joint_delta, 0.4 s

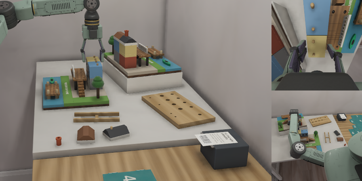R joints -78 111 87 82 69 95 -94, 688 325 133, 0 0 -100, -100 1 0, 67. Torso joints 582. Base. Camera 485 -1422 645, 21 91 -36, 98 -22 2

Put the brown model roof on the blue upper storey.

R498519459538481526585509 B500500500
